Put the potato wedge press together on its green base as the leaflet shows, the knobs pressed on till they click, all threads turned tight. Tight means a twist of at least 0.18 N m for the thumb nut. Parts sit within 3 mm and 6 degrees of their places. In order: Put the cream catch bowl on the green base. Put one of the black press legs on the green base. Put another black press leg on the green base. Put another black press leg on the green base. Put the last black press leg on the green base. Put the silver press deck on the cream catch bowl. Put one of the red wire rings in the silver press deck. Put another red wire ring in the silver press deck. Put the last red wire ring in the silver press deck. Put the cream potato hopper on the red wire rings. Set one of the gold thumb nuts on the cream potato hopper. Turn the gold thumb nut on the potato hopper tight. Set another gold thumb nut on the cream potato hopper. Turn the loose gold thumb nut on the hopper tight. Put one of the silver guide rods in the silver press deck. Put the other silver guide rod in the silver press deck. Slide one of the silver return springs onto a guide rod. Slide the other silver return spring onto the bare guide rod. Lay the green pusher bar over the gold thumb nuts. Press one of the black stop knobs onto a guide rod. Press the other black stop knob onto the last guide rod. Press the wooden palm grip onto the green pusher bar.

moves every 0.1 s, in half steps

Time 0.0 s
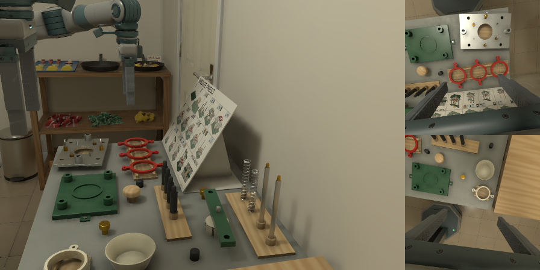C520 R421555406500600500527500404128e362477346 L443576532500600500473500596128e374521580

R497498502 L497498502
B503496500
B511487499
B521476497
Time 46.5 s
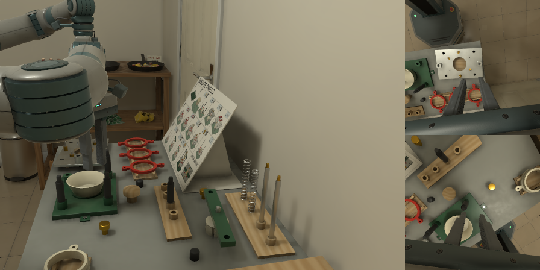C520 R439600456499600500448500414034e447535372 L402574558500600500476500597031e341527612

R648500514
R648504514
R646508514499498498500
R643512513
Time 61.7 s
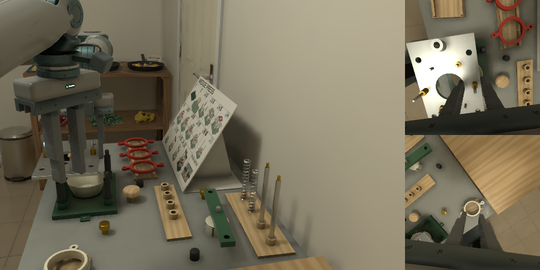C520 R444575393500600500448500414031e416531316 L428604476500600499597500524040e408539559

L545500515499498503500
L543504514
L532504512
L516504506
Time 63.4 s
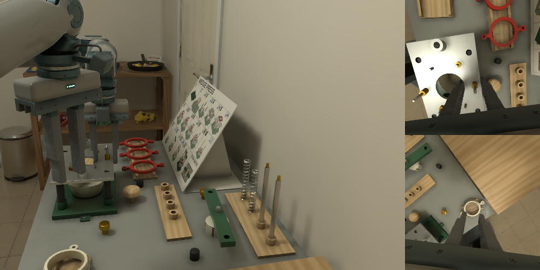C520 R444575393500600500448500414031e416531316 L436608479500600499597500525040e408543559

hold
L496498501499502503500
L496500501
L496504501
L497504502
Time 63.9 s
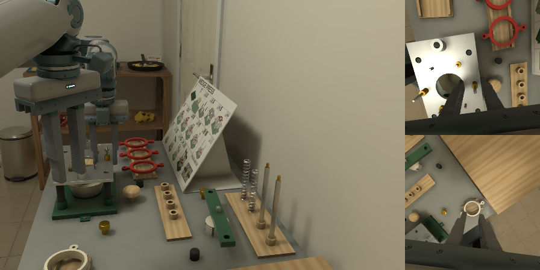C520 R444575393500600500448500414031e416531316 L436609479499600500597501524040e408543559

L497504502
L497504502
L496504501
L496502501
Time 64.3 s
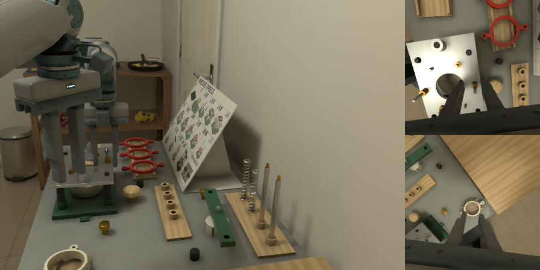C520 R444575393500600500448500414031e416531316 L436611479499600500597501524040e408544559

hold
hold
hold
hold
L498500501500500500512
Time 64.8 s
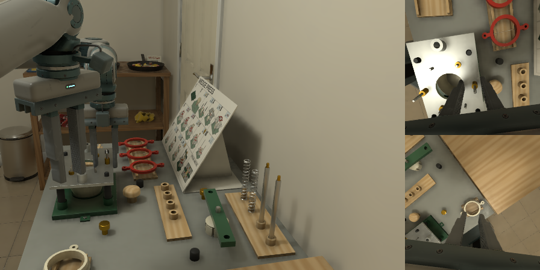C520 R444575393500600500448500414031e416531316 L436612479500600499597501524040e408545559

hold
hold
hold
L497488502
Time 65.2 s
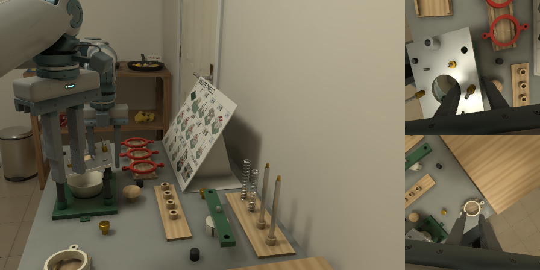C520 R443575392500600500448500414031e416531316 L436612479500600500597500524052e408545559

L497468502
L496446501
L496432501
L501426504500498500500
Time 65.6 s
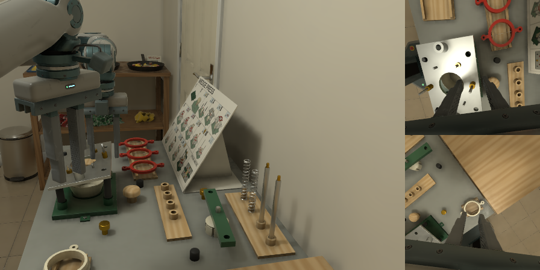C520 R444575393500600500448500414031e416531316 L436604479500600500597500524052e408540559

L506424515500492500500
L521440541500484500500e486460519
L539470575500474500500
L552508600500464500526
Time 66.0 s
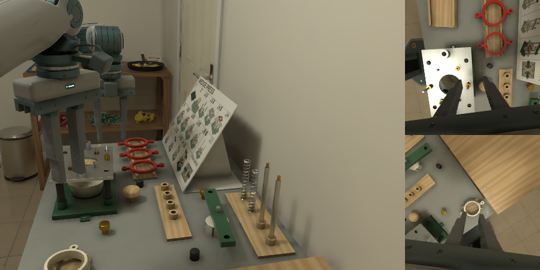C520 R444574392500600500448500414031e416530316 L440593485500600500595501532052e406533563

L557538611502456499500
L555560608502454499538
L552574600502454499500
L545588586502456499500
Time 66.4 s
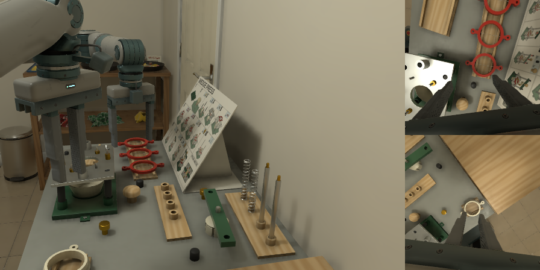C520 R444575393500600500448500414031e416531316 L451605506499600500580501560101e400539573

L536598570502460499500
L525594551501470497500e489552512
L514578531501482497500e493538507
L506550515501490497500
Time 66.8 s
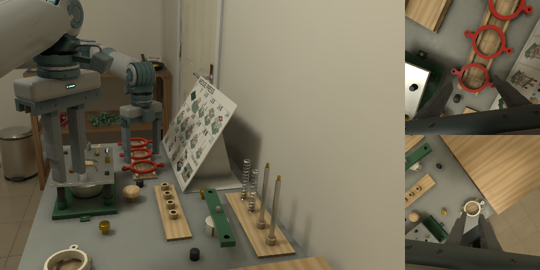C520 R444575393500600500448500414031e416531316 L456620514500600500569500572101e397548576

L501526504
hold
hold
hold
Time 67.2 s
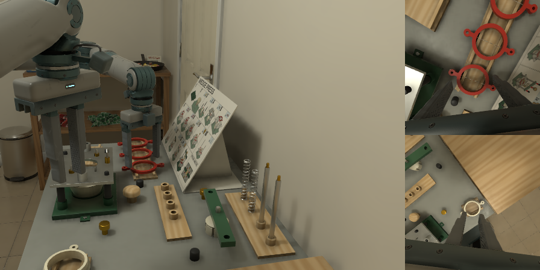C520 R444574393500600500448500414031e416531316 L456623515500600500568500574101e397550576

hold
hold
hold
hold
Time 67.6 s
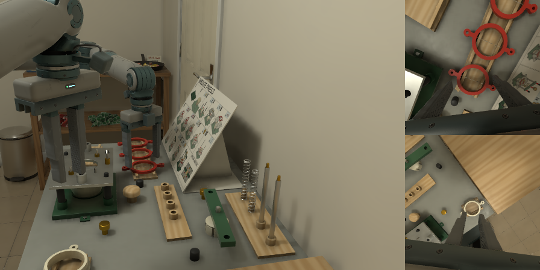C520 R444575393500600500448500414031e416531316 L456623515500600500568500574101e397550576

hold
hold
L498510501
L499522503
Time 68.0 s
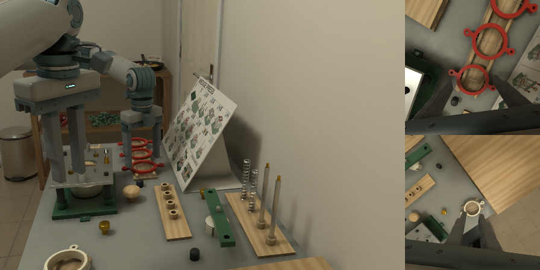C520 R444575393500600500448500414031e416531316 L456624515500600500568500574101e397550576

L499528503498500501500
L498526501
hold
hold
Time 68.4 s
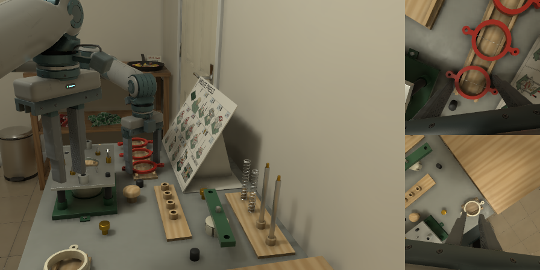C520 R444575393500600500448500414031e416531316 L456628515500600500568500574101e397553576

L498500501
L498498501500500500476
hold
hold
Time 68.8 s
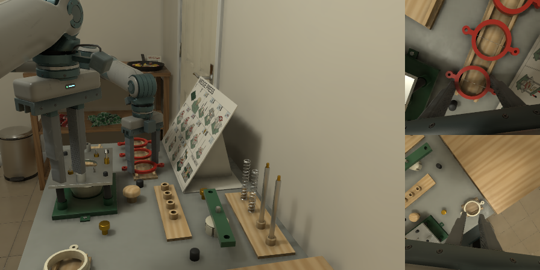C520 R444575393500600500448500414031e416531316 L456629515500600500568501574087e397553575

hold
hold
hold
L497472502500504500500
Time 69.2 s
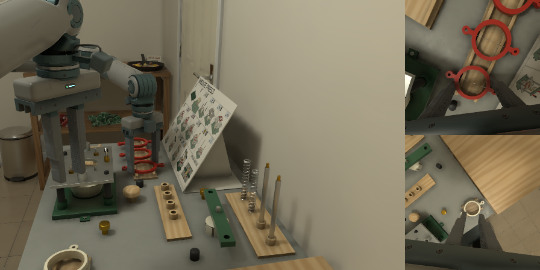C520 R444575393500600500448500414031e416531316 L456628515500600500568500574087e397553575

L494444499500510500500
L491406494499520498500
L484382484500528500500
Re504502502 L476364475500536500500e505424494
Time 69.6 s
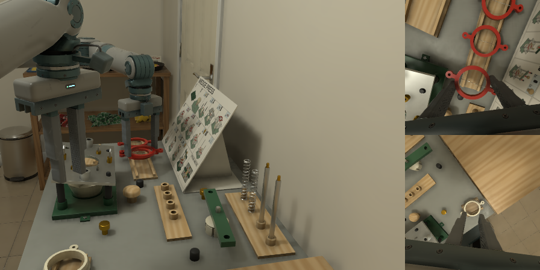C520 R444574393500600500448500414031e416531316 L455612513500600500577500564087e397546576

L469362466500542500500e510422486
L462364458500546500500e507424485
L453372450500546500500e510432479
L445378441501548502500e511430473
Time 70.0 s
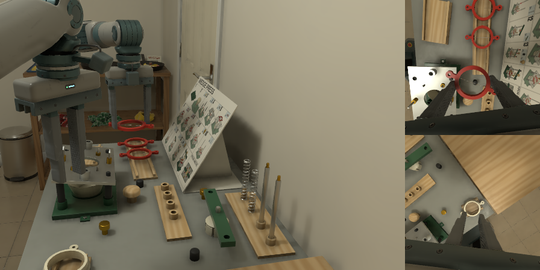C520 R444575393500600500448500414031e416531316 L448588505501600500592500540087e398532574

L438386431501548502500
L429400422501550502500
L423422412500550500500
L416466407498548501500
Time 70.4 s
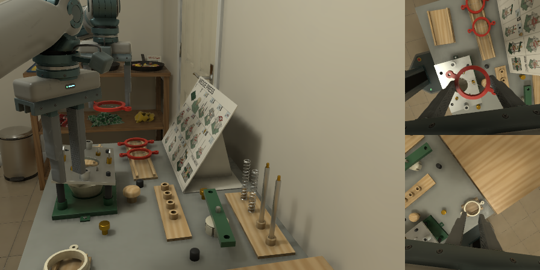C520 R444575393500600500448500414031e416531316 L436571490501600501600499510087e401521567

L418514409498546501500
L431568424498544501500
L448606446498542501500
L467628467498536501500e521582485
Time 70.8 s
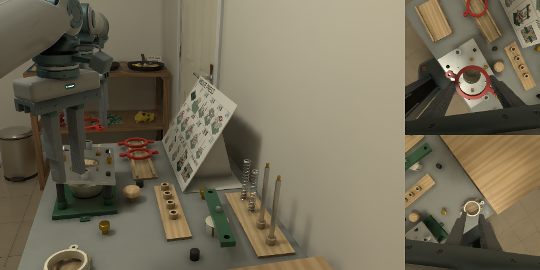C520 R444575392500600500448500414031e416531316 L424584477500600500598500482087e406526560

L480628482498530501500
L487608492500520500500
L493580497
L496544501
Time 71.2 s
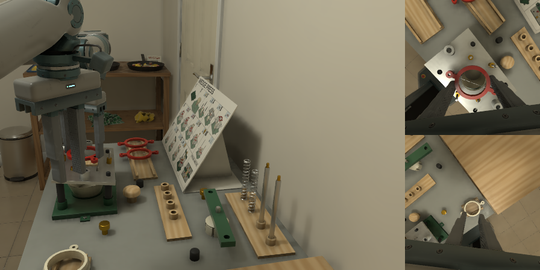C520 R444574393500600500448500414031e416531316 L423602476500600500596500471087e408539559

hold
L498504501
hold
hold
L498492501
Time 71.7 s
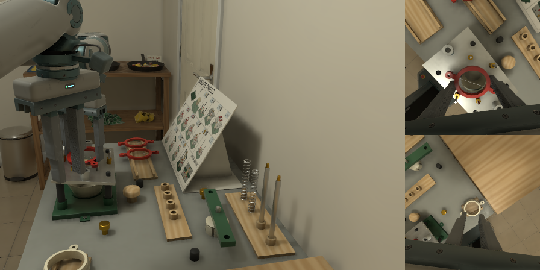C520 R443575393500600500448500414031e416531316 L422603475500600501596500471087e409540558

L498482501
L498472501
L497470502
L497480502
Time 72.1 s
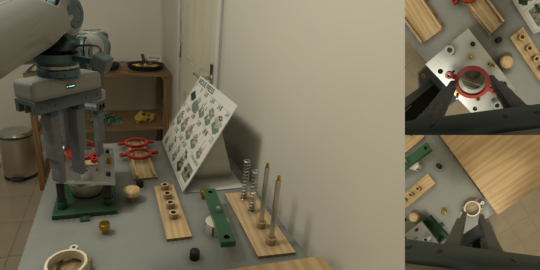C520 R444575393500600500448500414031e416531316 L422599475500600500596500471087e408538559

hold
hold
hold
hold
R488500525500506500500 L498476501
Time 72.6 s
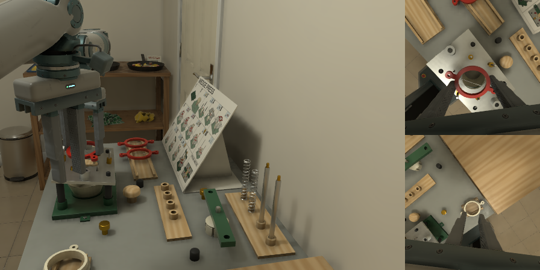C520 R444575393500600500448500414031e416531316 L423599476500600500596500471087e408537559

R478504552498512501500 L496454508
R464508588497520502500e557480565 L487442538
R455512614495528503505e572472591 L476448575
R449514630495536503500 L465460607
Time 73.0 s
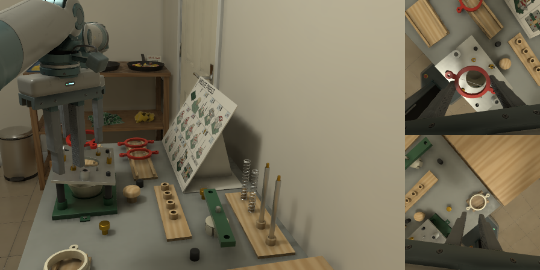C520 R439576405499600498439498421034e425528326 L421590481500600500596500471087e405532564

R443516636496540505511 L460472625
R442516635496542505500 L458482633
R444518633497544507509e564482635 L457488634
R444518633497544507500e555478639 L455492633
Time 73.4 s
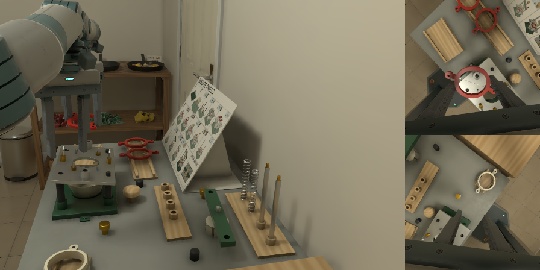C520 R429580430495600495421493439054e438524349 L414587504501600500596499471087e389532584

R445518635497544507500 L455496633
R443520636497542507500 L459502630e380512590
R445524635497540507500 L460506622
R446526630499536506500 L468512598
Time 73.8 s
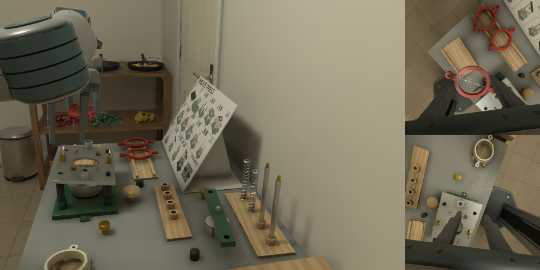C520 R421583451491599494409489460054e446521376 L408587525500600500596500471087e368534602

R450530617501530504500 L476514568
R464534585502518503500 L488510535
R479538551e505520553
R492526520
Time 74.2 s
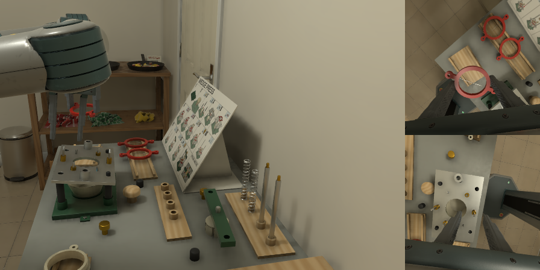C520 R413590472487599495404486475054e448523394 L404589538500600500596500471087e358537607

R496512505 L499498496
hold
hold
hold
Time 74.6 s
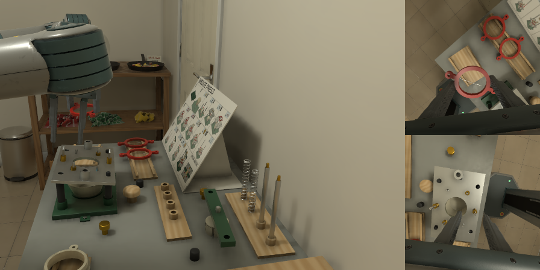C520 R412591473487599496404486475054e448524395 L404589537500600500596500471087e358537607

hold
hold
R499500496 L499498496
R500498493 L501498494
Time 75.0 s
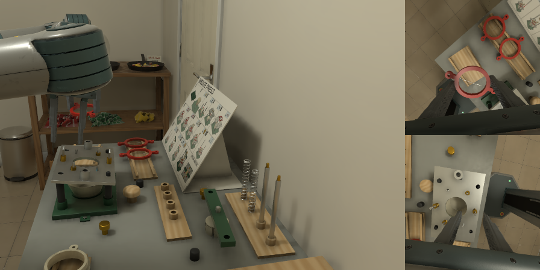C520 R412591473487599496404486475054e448524395 L404589537500600500596500471087e358537607

hold
R499498496
hold
hold
R495514496
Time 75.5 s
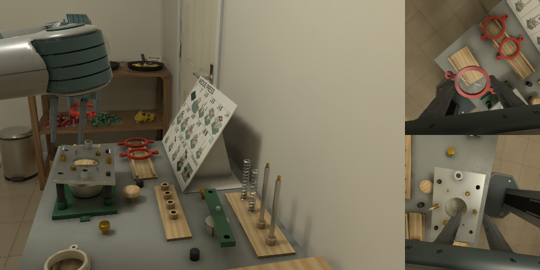C520 R413592473487599496404486475054e448524394 L405589537500600500596500471087e359537606

R492528496
R489540495500502500500
R491544497
R491546494
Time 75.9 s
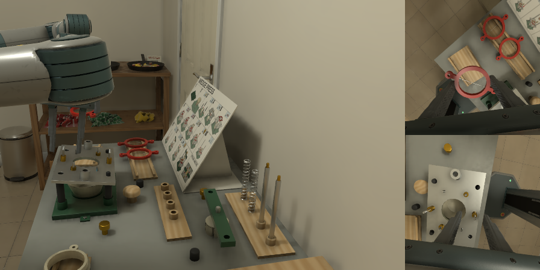C520 R411598472487599496404486476054e449528395 L405589537500600500596500471087e359537606

R492546496
R492542496
R493538497
R495524496
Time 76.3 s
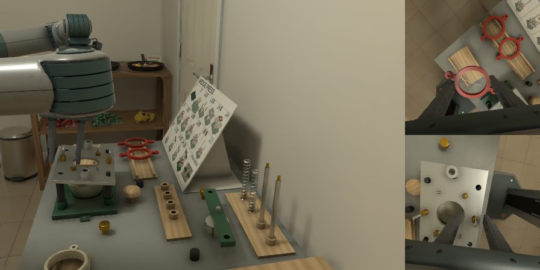C520 R410607472487599496404486476054e449533395 L405589537500600500596500471087e359537606

hold
hold
hold
R499496498500498500495
R499496498500498500491
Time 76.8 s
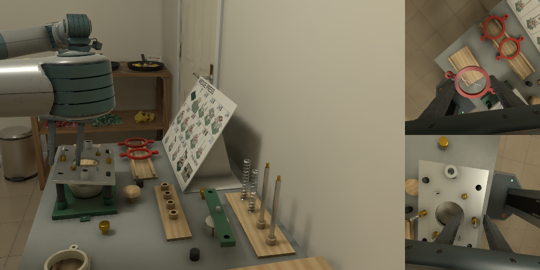C520 R410607472487599496404486476049e450534395 L405589537500600500596500471087e359537606

hold
hold
R499498498499500498497
hold
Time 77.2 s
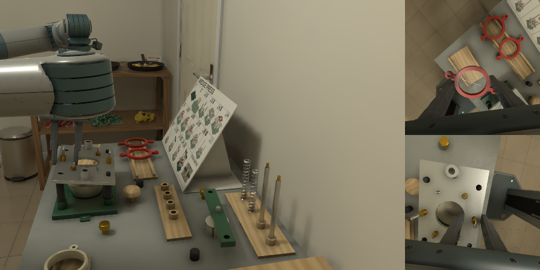C520 R410607472487599496404486475042e449534396 L405589537500600500596500471087e359537606

hold
hold
R499498496501500502496
hold
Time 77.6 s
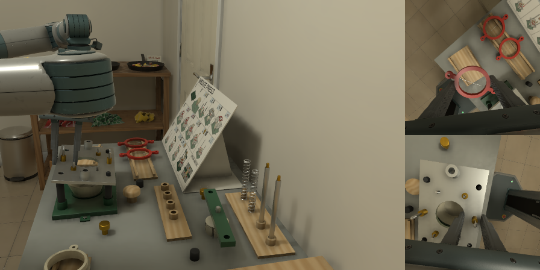C520 R410607472487599495404486475040e449534396 L405589537500600500596500471087e359537606

hold
hold
R499500498500500500495
hold
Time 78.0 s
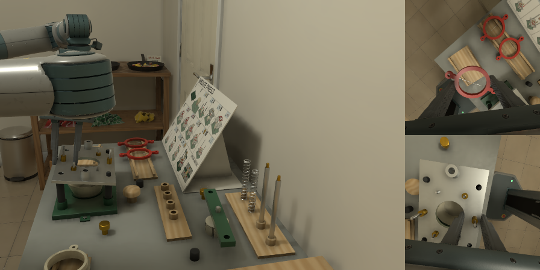C520 R410607472487599496404486475040e450534395 L405589537500600500596500471087e359537606

R499500498500500500490
R499498498500500500490
R498498497500500500490
hold
hold
